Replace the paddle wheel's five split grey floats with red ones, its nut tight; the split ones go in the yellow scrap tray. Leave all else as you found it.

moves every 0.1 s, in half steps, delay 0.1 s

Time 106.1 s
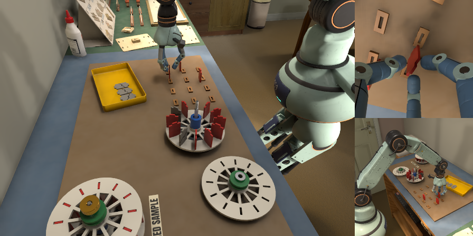C541 R492604442500600499400500498022t500481647i516509646m484509647e560488445

Rt500506500i496498500m505497500
Rt500506500i496498500m505497500
Rt500505500i496498500m505497500
Rt500506500i496498500m505497500
Rt500500499i495497500m501500499
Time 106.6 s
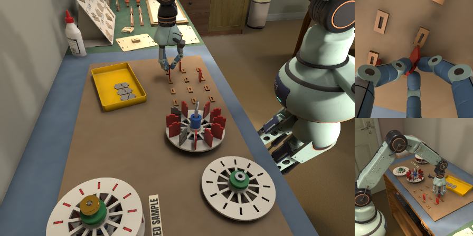C541 R492604442500600499400500498008t500489647i511507647m490506647e560488445

Ri495497500
Ri495496499
Rt500506498i497497498m505496498
Rt500512496i492495494m511493495
Rt500516493i487492490m516490491
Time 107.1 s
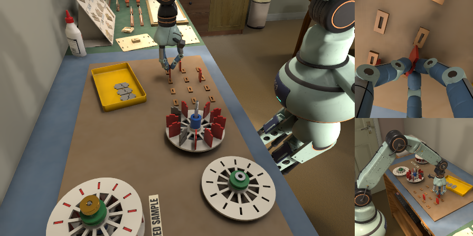C541 R492604442500600499400500498003t500490647i507505647m493506646e560488445

R500498500t500515492i486490489m515490490
R500484500m514489490
R502470494i487489490m514489490
R509458470
R518452441500502500500
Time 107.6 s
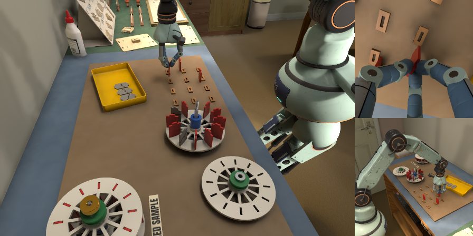C541 R492598439500600499400500498001t500491647i506505646m494506646e563486443

R529458412500504500500
R537468391500506500500
R537476384500508500500
R538478382500508500500
R539476385498506499500
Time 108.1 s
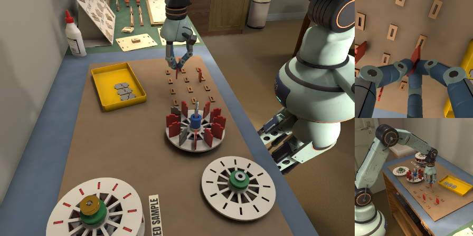C541 R501590414499600500400499503001t500491647i506505646m494506646e572480433

R539478385498506499500
R536482385498506499500
R533492396498506499500i488488491
R523516428
R513536458
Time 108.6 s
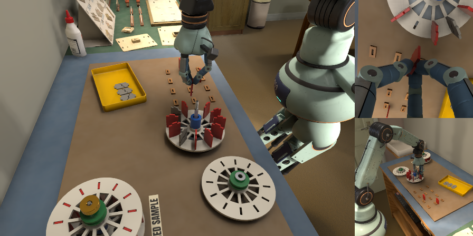C541 R511586384500600500400500509001t500491647i506505646m494506646e575480423

R506542482
R502536494
R500522500
hold
hold
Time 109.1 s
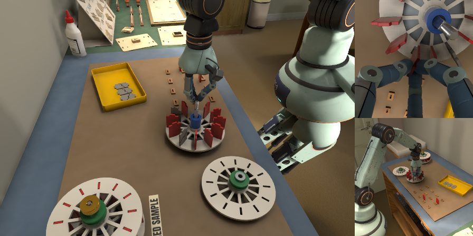C541 R512594381500600499400500509001t500491647i506505646m495505646e572483420

hold
R499502502501502498500
R497506500503504492500
R497510500503504490500
R498510499
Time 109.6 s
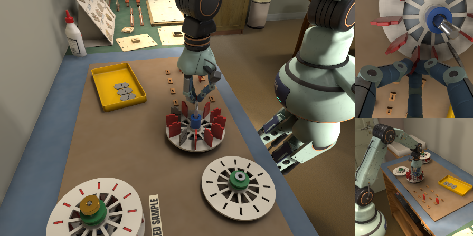C541 R512596381505600501401504511001t500491647i506505646m495505646e570485420

R500508500
R500508500
R500508500
R500508500
R500506500t499514492i489487490
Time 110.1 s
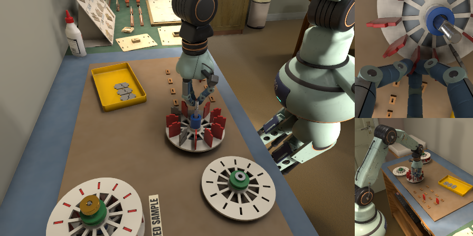C541 R512598381505600501401505511001t500491647i506505646m495505646e569486419

hold
hold
hold
Rt500508497i494494496m507495496
Rt500501500i499500500m500500501
Rt500498500i502501500m498501500
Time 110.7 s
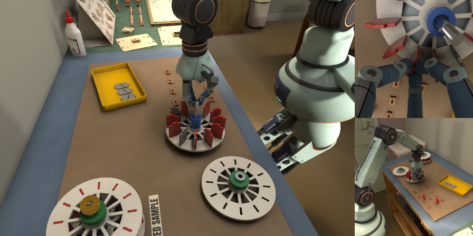C541 R512598381505600501401505511002t500490648i507505646m494506646e568486419

Rt500496499i504502499m496502499
Rt500495499i505502499m494502499
Rt500495499i506502500m493502500
Rt500498500i504502501m495501501
Ri502501501
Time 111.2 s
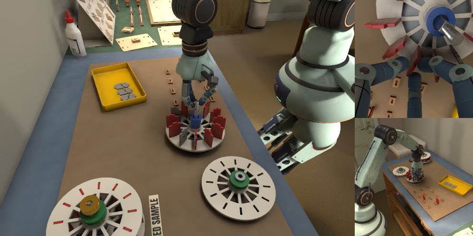C541 R512598381505600501401505511015t500483647i513508646m487508646e568486419

R500492500
R500480500
R495458496500482500500
R487438493497450500500
R472436484496422502500
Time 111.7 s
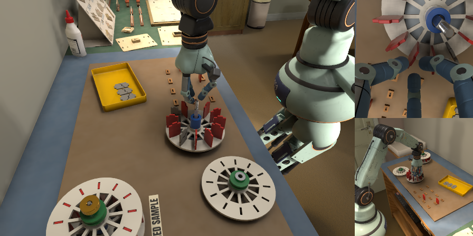C541 R511590380505600501400505494016t500484647i514508647m487508646e571484420

R450454474495406504500
R443490469496404502500
R450528474498406503500
R467552484498424503500
R484558491498452503500
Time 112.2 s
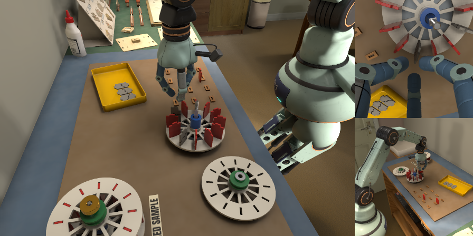C541 R499590374502600500437501422016t500484647i514508647m487508646e564491416

R495548496498480503500
R500536500
R502522501
hold
hold
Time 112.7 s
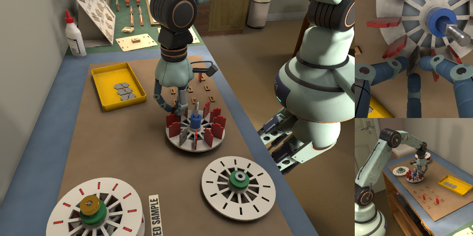C541 R498598373500600499444500417016t500484647i514508647m487508646e562494414

hold
Rt500503500i498499500m501499501
Rt500505500i496497500m503498501
Rt500505500i496497500m504497500
Rt500505500i495497500m505497500
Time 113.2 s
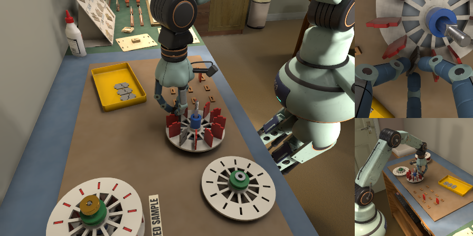C541 R498598373500600499444499417009t500488647i511506647m488507647e562493414

Rt500501500i495497500m505497500
Ri499500499m505497499
Rm506496499
Rt500507497i494496496m506496496
Rt500512494i488492493m511493492
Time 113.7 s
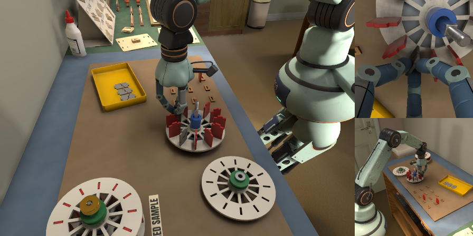C541 R498598373500600499444499417003t500489647i508505646m494505647e562493414

Rt500516492i483489490m515490488
hold
R500494500
R500482500
R499464502
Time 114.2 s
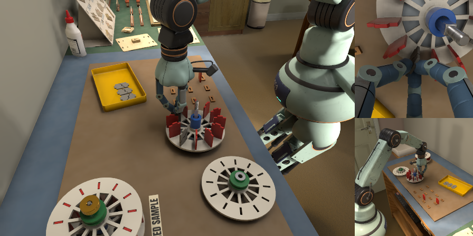C541 R498596373500600499444499417000t500490647i506504646m494504646e563493415

R498450503
R484452518500502503500
R468468541499506504500
R450490565495512511500
R436506585492520519500
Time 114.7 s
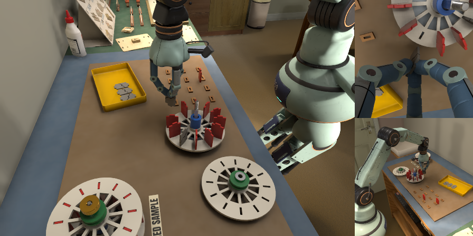C541 R491587381496600497441495420000t500490647i506504646m494504646e564489420

R430516593489526522500
R429518594486528522500
R430518593484526523500
R429518594484526523500
R430520593485526521500
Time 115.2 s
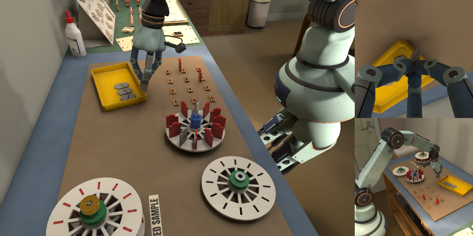C541 R471592407474596488426472439000t500490647i506504646m494504646e560489433

R432520591482526522500
R430520593480524520500i487490491m515489489
R430520593480524520500
R437528583484520518500
R449538567489514512500i486491490m514491490
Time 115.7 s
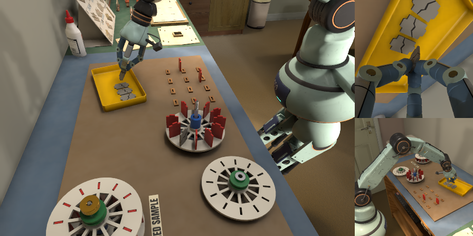C541 R452597431455587480422450462000t500490647i506504646m495504646e553496445

R466540540493506507500
R485534517498502503500
R498520503
hold
hold
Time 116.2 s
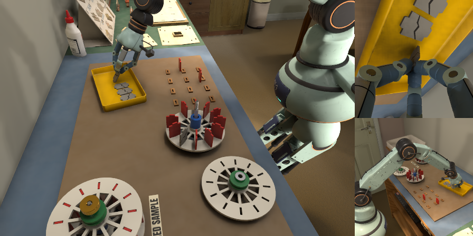C541 R447604436451585479422447466000t500490647i505504645m495504646e549501448

hold
Rt500513493i487491491
Rt500507496i494495495m506495495
Rt500497498i504501499m495501499
Rt500492500i510505501m489505501
Rt500492500i510505502
Rt500493501i508504502
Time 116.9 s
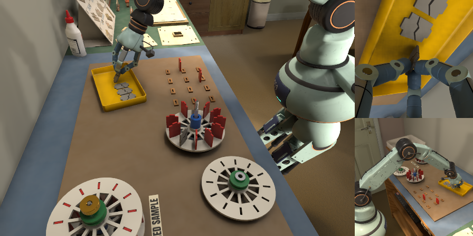C541 R447604436451585479422447466011t500485646i511507645m489507646e549501448

Rt500498500
hold
R502498501
R508486503
R520472507
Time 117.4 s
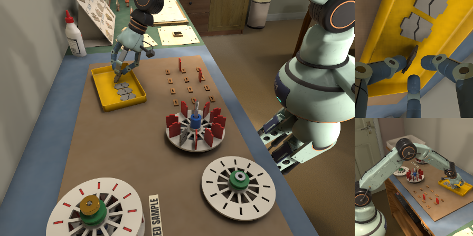C541 R448604436452585479422447466022t500481647i516510647m484509647e549500448

R542452510501502496500
R565446510501504488500
R591460504501508481500
R608478497504512474500
R616490493506514472500
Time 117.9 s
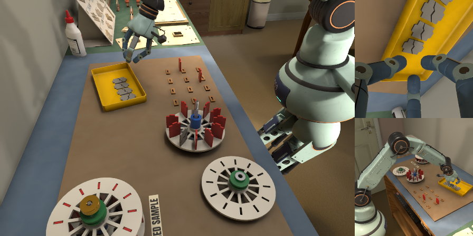C541 R468593438461591483414458470022t500481647i516510647m484509647e563486447

R617498491507514473500
R619500492508512471500
R617498491507512470500
R619498492507514470500
R615502492508514471500
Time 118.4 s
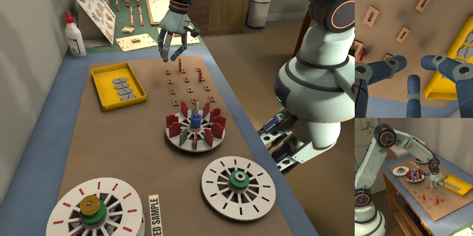C541 R498592437481598491404479479022t500481647i516510647m484509647e578475444

R605512492509512474500
R585522492508510479500
R551526495506508485500
R524526498504506488500
R507514500502502494500
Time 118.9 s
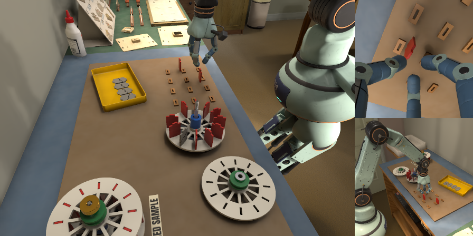C541 R520597435498600499401498488022t500481647i516510647m484509647e581473443

hold
R500500500
hold
hold
hold
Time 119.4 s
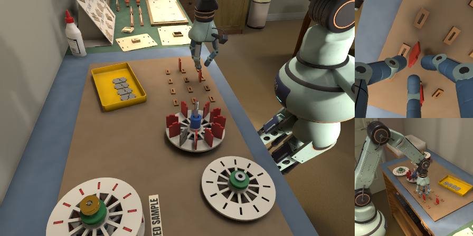C541 R520598436500600500401500488022t500481647i516510647m484509647e581474443

hold
R498500499
hold
hold
R498512503
R495524504
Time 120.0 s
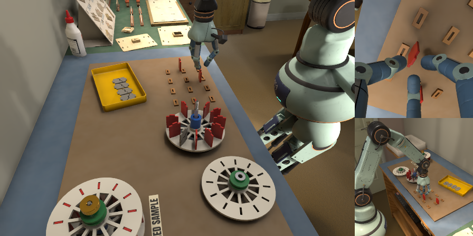C541 R520599436500600500401500488022t500481647i516510647m484509647e580474442

R496530502
R498524499
R501514498
hold
hold
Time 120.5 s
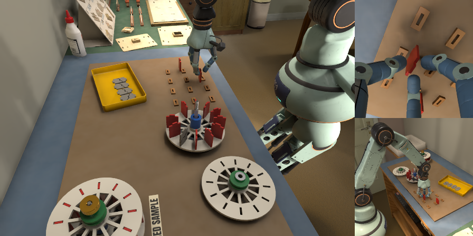C541 R519604436500600500401500488022t500481647i516510647m484509647e576476442

hold
Rt500505500i495497500m505497500
hold
Rt500505500m505497500
Rt500505500i495497500m505497500
Rt500505500i495497500m505497500
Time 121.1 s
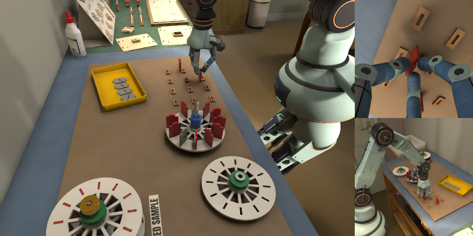C541 R519604436500600500401500488010t500487647i511507647m489506647e576476442

Rt500505500i495497500m505497500
Rt500500499i494497499m501499499
Rt500502499i497498498m503498498
Rt500507497i493494495m509494495
Rt500513494i489492492m514491491
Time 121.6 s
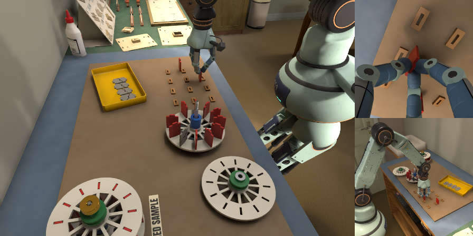C541 R519604436500600500401500488002t500489647i507505646m493505647e576476442

Rt500515492i486490490m516490489
Ri486490490m515490490
R500494500i485490489m516490489
R500480500
R495464489500498500500
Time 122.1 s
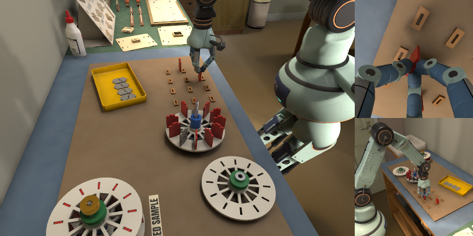C541 R519601435500600500401500488000t500490646i506504646m494504646e577475442

R489452467500492500500
R477450439500480500500
R469458413500466500500
R462464396498458499500
R461470393498456499500
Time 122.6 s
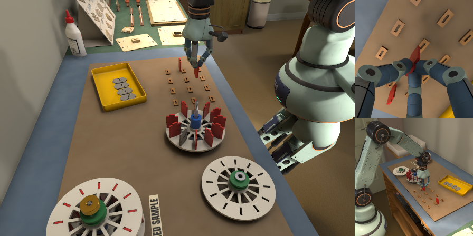C541 R513590418500600500406500466000t500490647i506504646m495504646e579475437

R461470390500454500500
R464470393500454500500
R462470391498454499500
R460470392498456499500
R464482400499460502500
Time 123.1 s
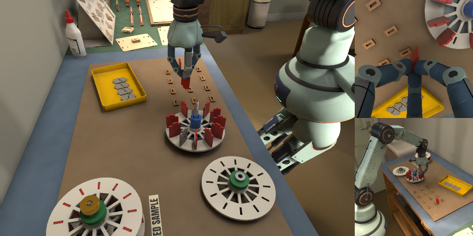C541 R503582388501600500429501429000t500490647i506504646m495504646e571482424

R470502415499466502500
R479528438497474500500
R486556465497484500500
R493562485
R501550496500498500500
